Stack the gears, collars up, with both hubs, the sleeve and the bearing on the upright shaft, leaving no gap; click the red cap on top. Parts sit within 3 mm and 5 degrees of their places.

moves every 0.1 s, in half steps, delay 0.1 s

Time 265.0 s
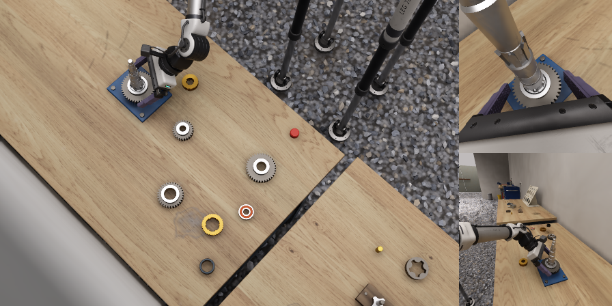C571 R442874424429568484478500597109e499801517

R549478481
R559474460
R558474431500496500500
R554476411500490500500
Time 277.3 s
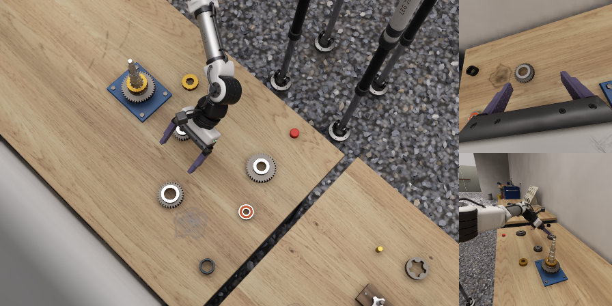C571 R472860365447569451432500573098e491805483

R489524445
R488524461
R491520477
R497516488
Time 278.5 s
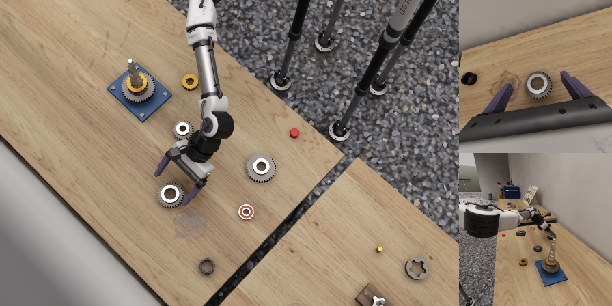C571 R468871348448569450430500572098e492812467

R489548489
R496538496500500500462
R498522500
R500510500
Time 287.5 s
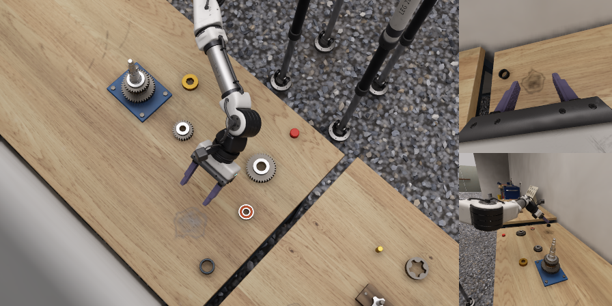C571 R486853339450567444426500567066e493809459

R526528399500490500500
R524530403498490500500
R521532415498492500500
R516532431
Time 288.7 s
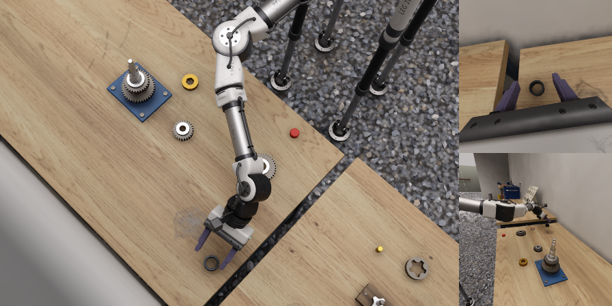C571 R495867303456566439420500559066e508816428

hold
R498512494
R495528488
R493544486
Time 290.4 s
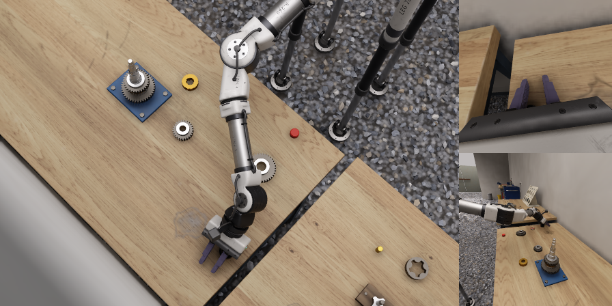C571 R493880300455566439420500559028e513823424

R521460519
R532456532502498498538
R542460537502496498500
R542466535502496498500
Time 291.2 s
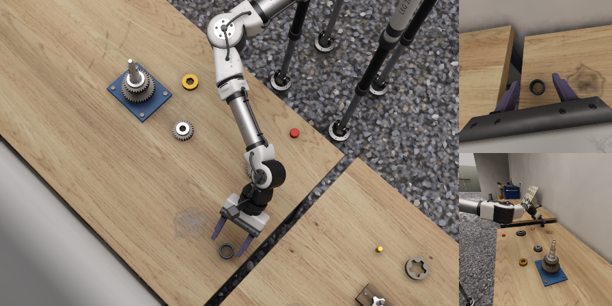C571 R506867311458567439417500556066e504817433

R506498506
R502500502
hold
hold
R496514494
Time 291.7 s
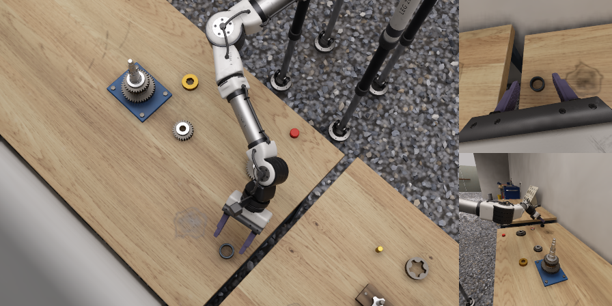C571 R507867313458567439417500556066e504817435

R493528488
R491544483
R491552483
R495548488
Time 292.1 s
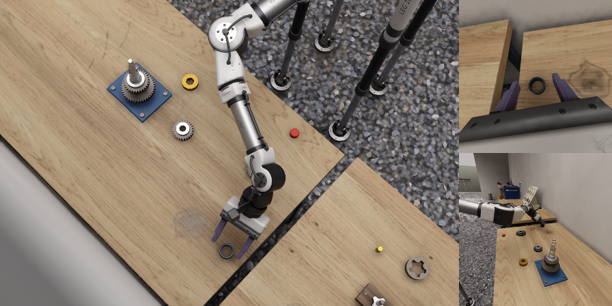C571 R505874310458567439417500556066e505819433

R498536494500500500462
R500522500
R500510500
R500504500
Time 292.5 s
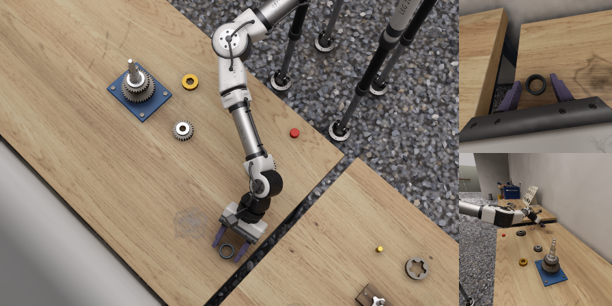C571 R505881309458567439417500556051e508823431

hold
hold
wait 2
R498486506
R493470512
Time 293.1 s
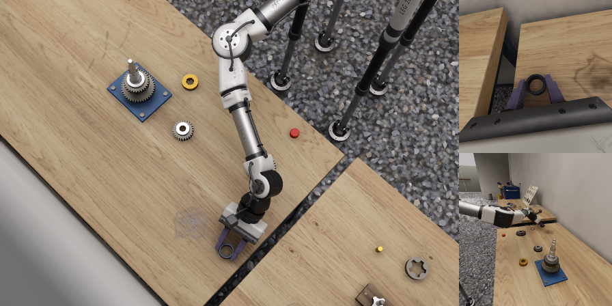C571 R505881308458567439417500556039e508824431

R482450529
R473440546
R464438564500502500500e458462562
R459438576500506500500
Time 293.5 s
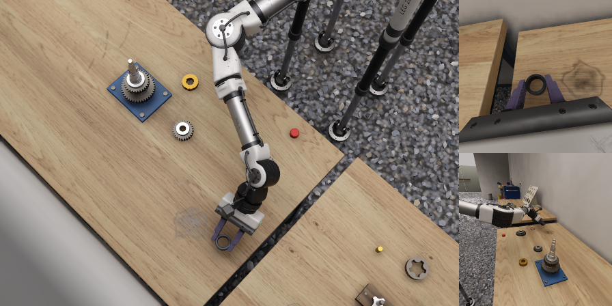C571 R502872315458567439417500556039e503819438

R455442583500508500500
R453444585500510500500
R451448585500510500500
R451450587500512500500
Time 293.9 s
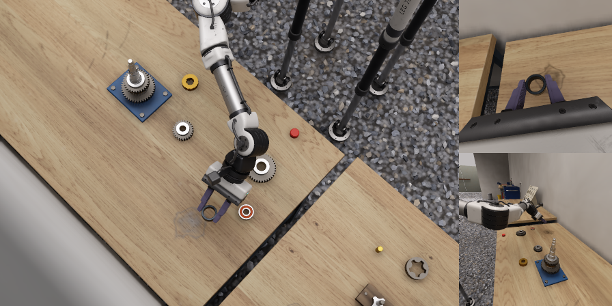C571 R492859332455567441420500561039e495812454

R450452589502514500500
R450454589502514498500
R450454589500514500500
R450456591500514500500
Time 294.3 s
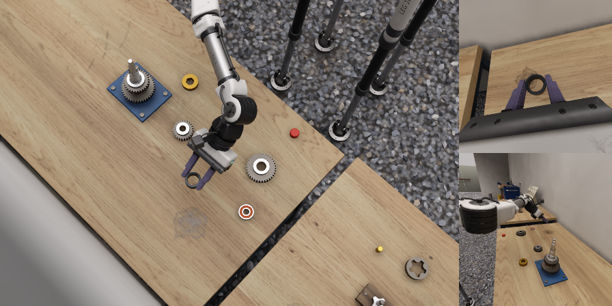C571 R482849351450568446426500568039e491806471

R450458591500514500500e501472580
R448460591500514500500e505468580
R448460591500514500500
R450460593500514500500
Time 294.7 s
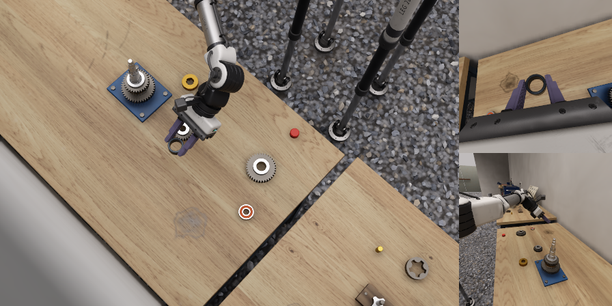C571 R471840370445567451434500575039e491801489

R450462593500514500500
R450466593500514500500
R448466593500512500500
R448468593500510500500
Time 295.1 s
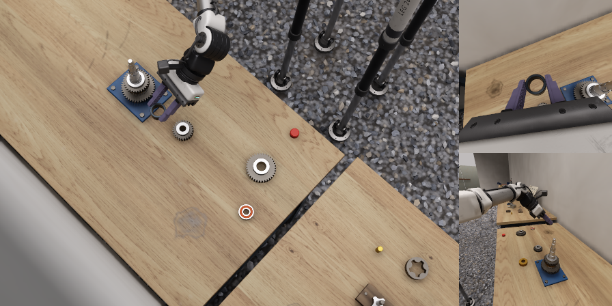C571 R460832390440568457442500581039e495797507

R450472595500508500500
R450478593500508500500
R455486583
R462496572e533494552
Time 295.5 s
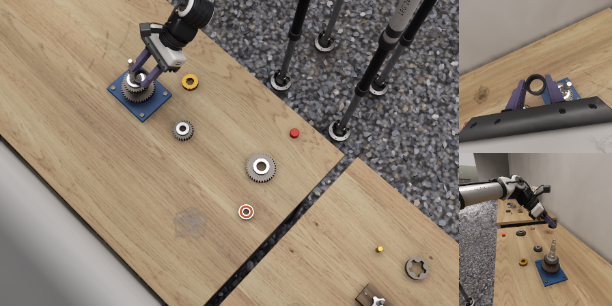C571 R449826411438568461447500585039e502795523

R473508552e526504540
R482516535e514510527
R491518517
R496514508
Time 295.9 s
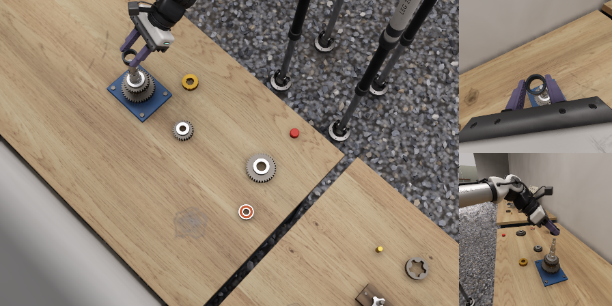C571 R443827422438568461447500585039e508796532

R500510502
R500504500
hold
hold
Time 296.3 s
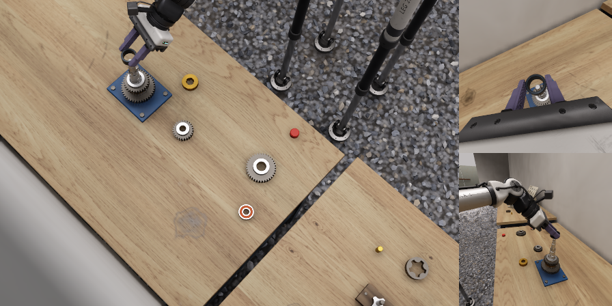C571 R442830424437568461448500585039e508797532

hold
R498510500
R498524500
R498542500
R500554500
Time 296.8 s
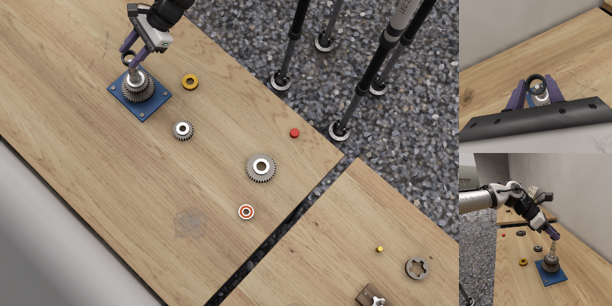C571 R442832423437568461448500585039e508798532

R500560500
R502558500
R500550500
R500540500
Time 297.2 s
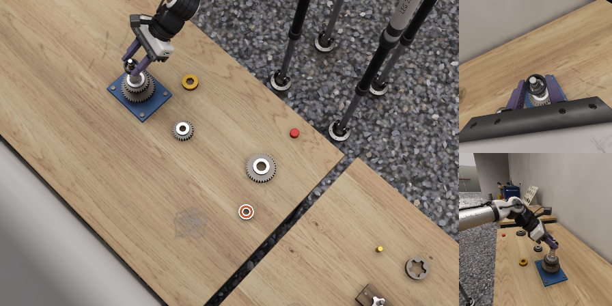C571 R442844423437568461448500585039e509806532

R500534500
R500532500
R500528500
R502524500
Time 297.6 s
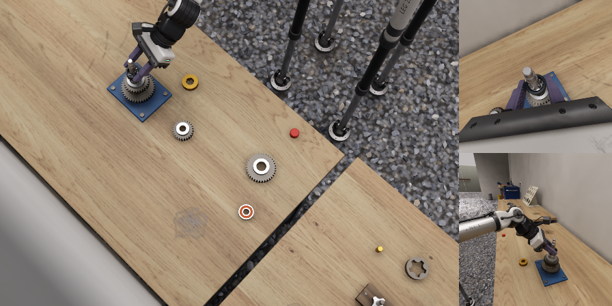C571 R442852423437568461448500585039e509811532

R502522500
R500522500
R500516500
R500510500
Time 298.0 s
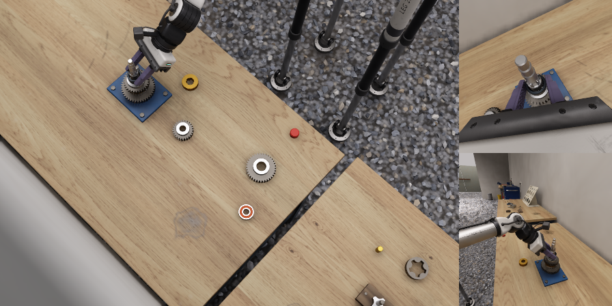C571 R442857423437568461448500585039e510814532

R500506500
hold
R500504500502500500500
hold
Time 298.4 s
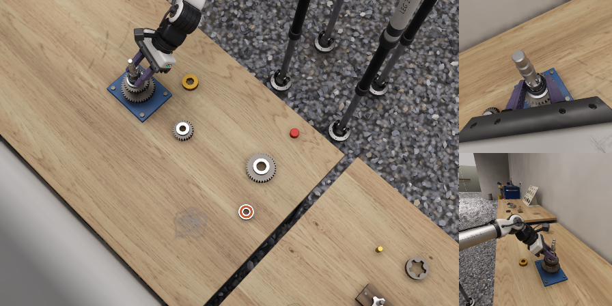C571 R442858423437567461448500585039e510815532

hold
R500500500500500498519
R500498502
hold
hold
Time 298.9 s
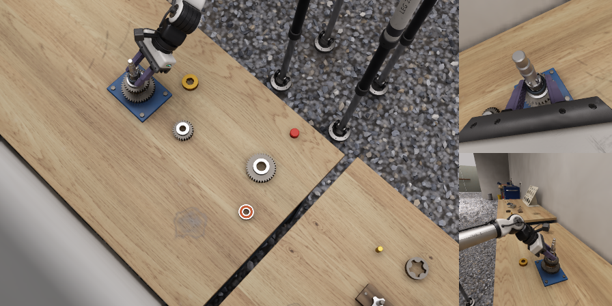C571 R442858424437568461448500585039e510814532

R500498500
hold
hold
hold
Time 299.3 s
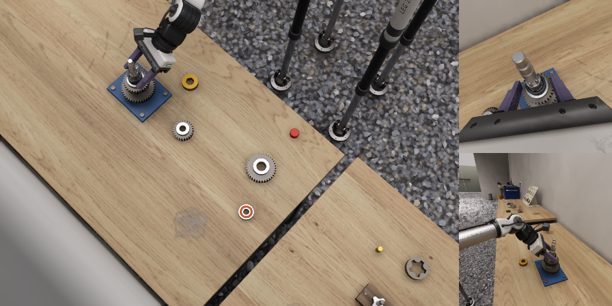C571 R442858424437568462448500585058e510814532

R514494501
R530486500
R551478491
R569474478500500500509
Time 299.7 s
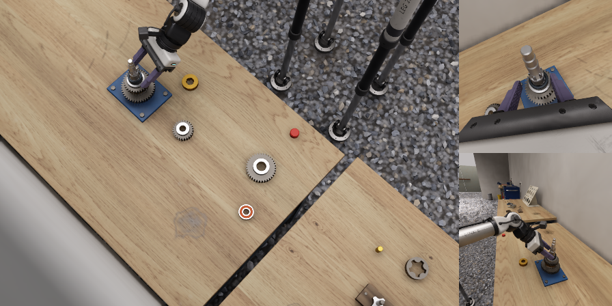C571 R446856424437568462448500585058e510814533

R582474463500498500500
R589478451500494500524
R592482446502490498500
R592486444502488496520
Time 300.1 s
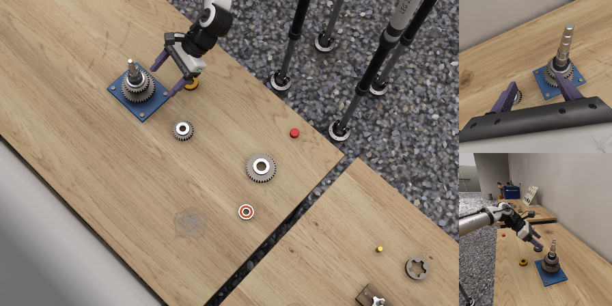C571 R464851415438568460445500584082e509813531

R592492440502484496500
R592496438502482496513
R592500438502482496500
R592504438502482496500e470510434
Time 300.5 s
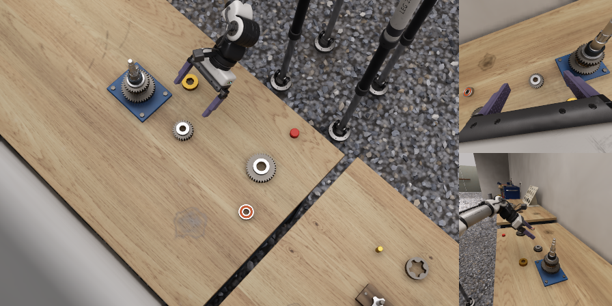C571 R484849403445570454436500577109e502812521

R590510437502482496500e472514426
R590514437504482496500e473514418
R588518437504482496500
R588524437502482498500
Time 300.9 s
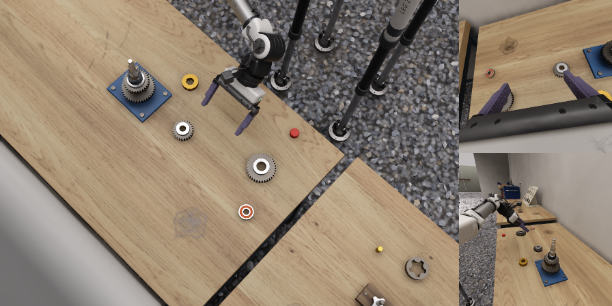C571 R504851389453572449426499567109e496814505

R586530439502484498500
R582534441502486498500
R571538448502490498500
R561538460502494498500
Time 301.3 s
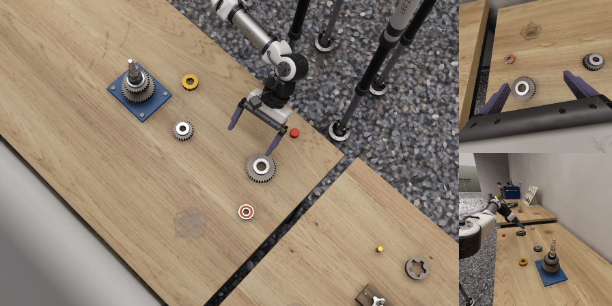C571 R522858377460574446419499559109e493818485

R544536471500496498500
R529532478
R517526487
R508518495
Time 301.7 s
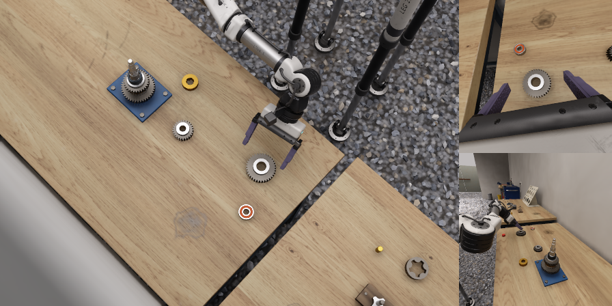C571 R531866370462574445418500557109e495824472

R502510498
R500504500
R500502500
hold
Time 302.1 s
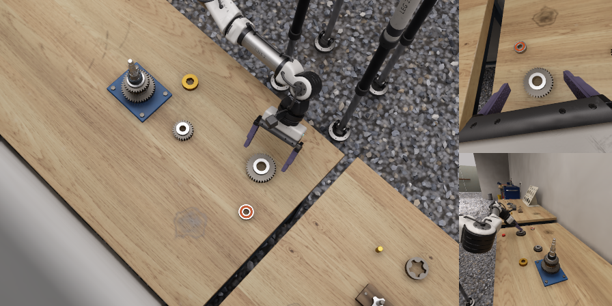C571 R531867370462574445418500557109e495825472

hold
hold
R494514494
R491530487
R489544483
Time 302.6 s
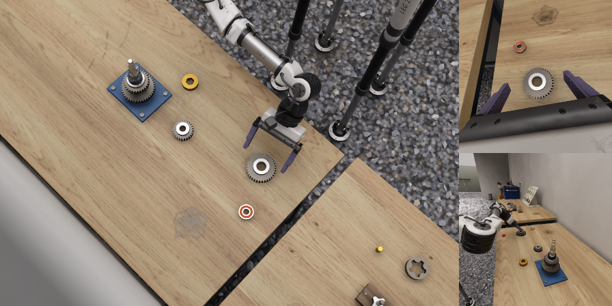C571 R530870369462574445418500557109e495825472

R489552483
R491548489
R496538494500500500463
R498522498
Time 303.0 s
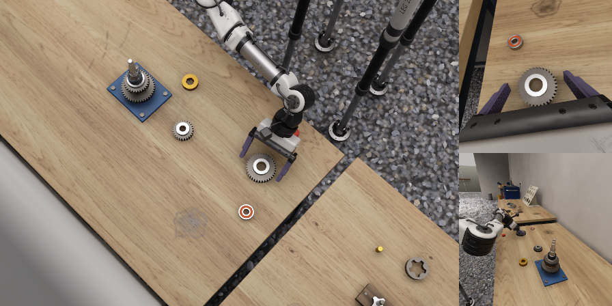C571 R528880366462574445418500557109e496829471

R500510500
R500504502
R500502500
hold
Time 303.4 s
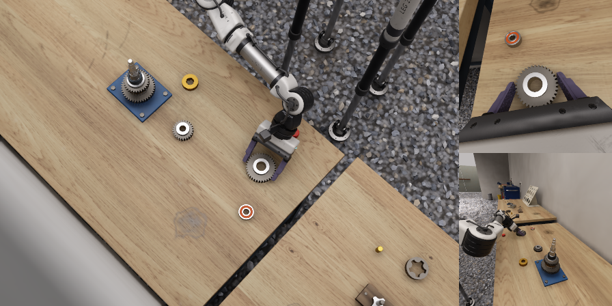C571 R528882366462574445418500557083e497830471

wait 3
R496486502e500498504
R490468505e495490510
R475446516
R460430528
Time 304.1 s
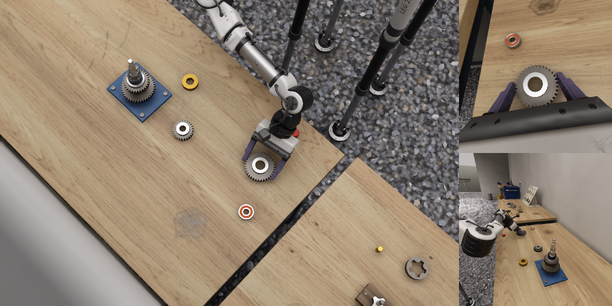C571 R527879367462575446418500557082e496829472

R444424539498504502500
R433428544500508502500
R425432549500512500500
R423434551500514500500
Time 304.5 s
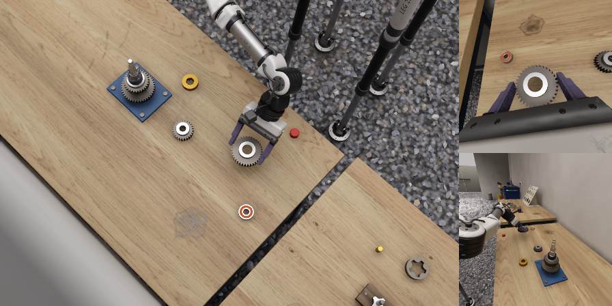C571 R516865374460574446420500559082e493819484

R421438553500514502500
R421440553498514502500
R421442553498516500500
R418444555500516500500
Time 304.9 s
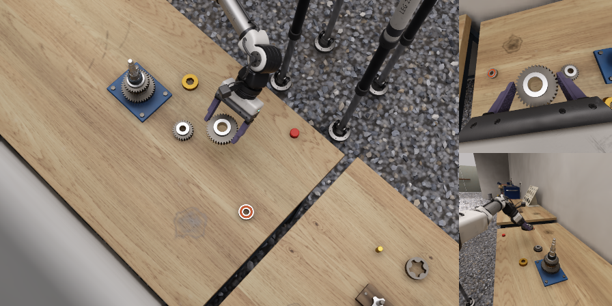C571 R499852385455574451426500567082e494810500

R418446557500518502500e517476557
R416448557500518502500
R418450557500516500500
R416452557500516500500
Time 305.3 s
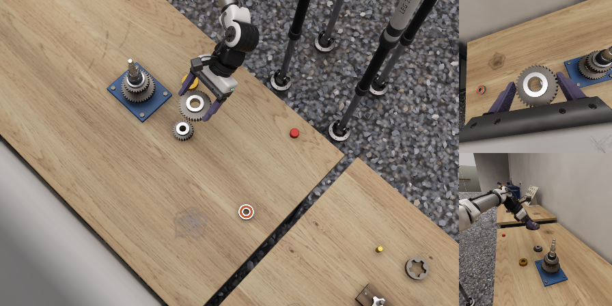C571 R481841397449574457435500576082e497804512

R416452559500514502500
R416454559500514502500
R414458559500512502500
R416466557500510500500
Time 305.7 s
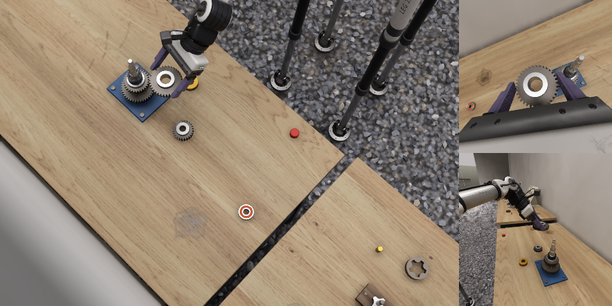C571 R463831409445574463444500583082e501800522

R425476553
R435486546498504502500
R452500533
R469512522
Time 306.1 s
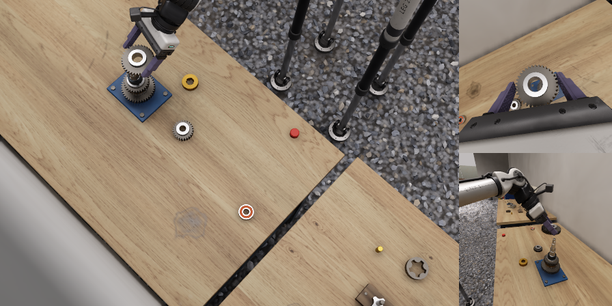C571 R447826420443574465448500585082e505799527

R485516511
R496512504
R500506502
hold
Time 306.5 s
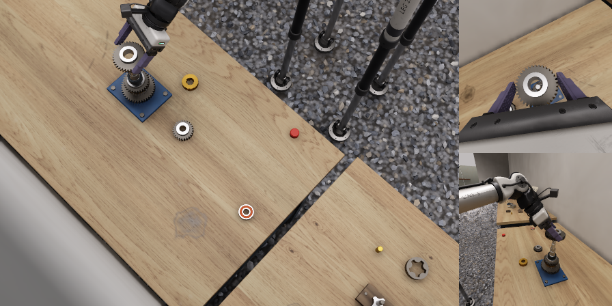C571 R442829423443574465448500585082e506801529

hold
hold
R502508500
R500520500e502506502
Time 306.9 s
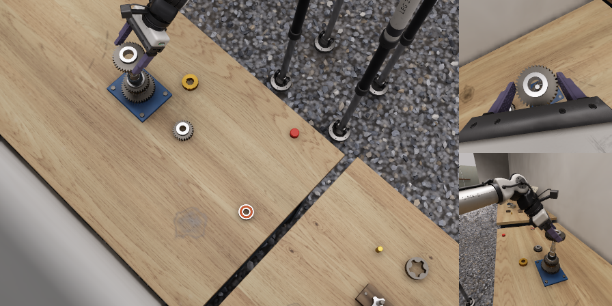C571 R442830423442574465448500585082e506801529

R500534500e502514500
R500540502e504522502
R502546502e504522502
R502544502e504524500
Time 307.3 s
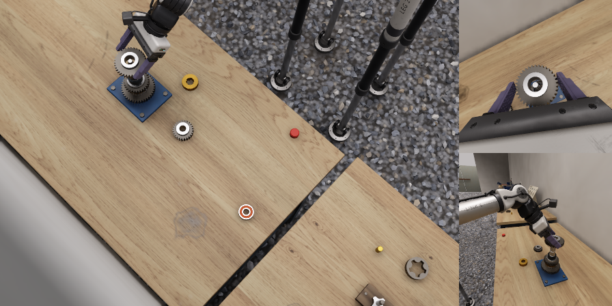C571 R442838423442574465448500586082e506805529

R502536500
R502530500
R502524500
R500520500
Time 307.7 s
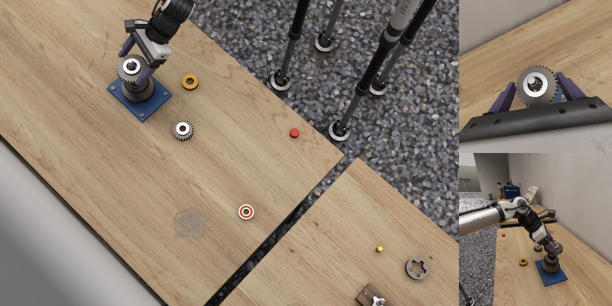C571 R442847423442574465448500585082e507810529

R500520500
R502520500
R502522502
R500518502
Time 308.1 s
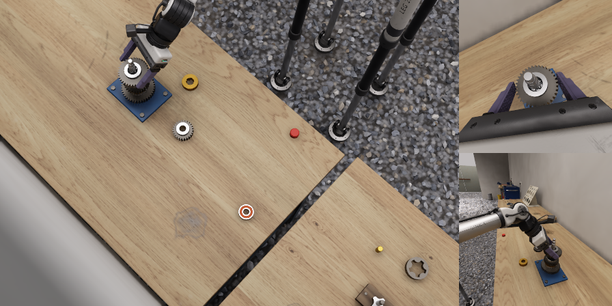C571 R442852423443574465448500585082e508813529

R500510502
R500506502
hold
hold
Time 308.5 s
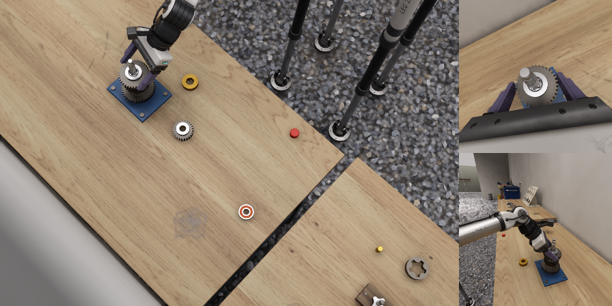C571 R442854423442574465448500585082e508815529

R500500500502500500520
R500498500
hold
hold
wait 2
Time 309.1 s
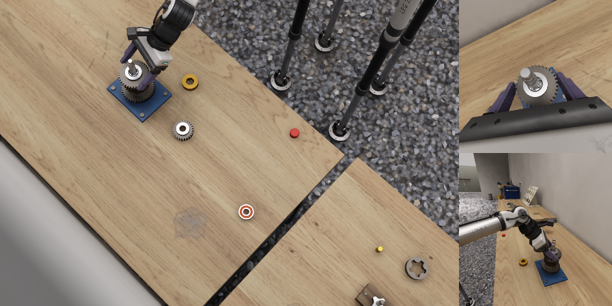C571 R442854423442574465448499585082e508814529

hold
hold
hold
hold
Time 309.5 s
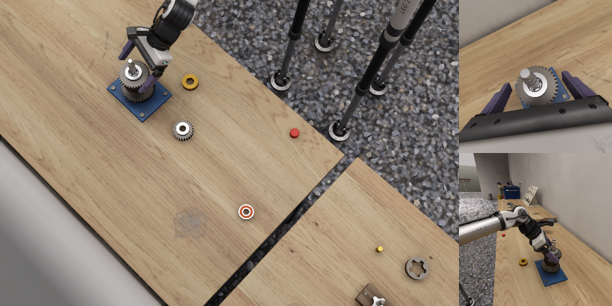C571 R442854424442574465448499585102e508814529

R514496505
R529494512
R549494519
R565496524500502498500
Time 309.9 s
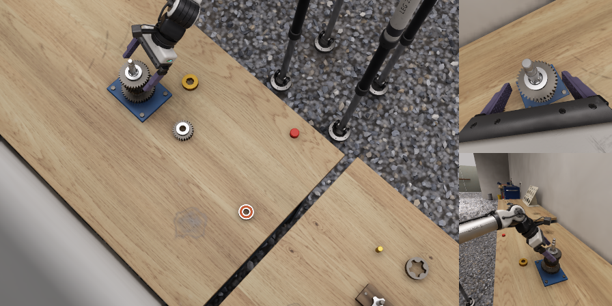C571 R446853425442574465448499585102e509814531

R581504523500506498500
R589512524500510498480
R591520520500512498500
R589528518502512498472
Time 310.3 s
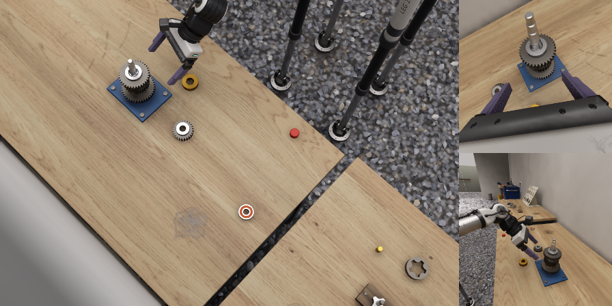C571 R463854431441574468453500588102e515816537

R577534515502510498500
R561536512500508498500
R542536509
R526534504500502500500
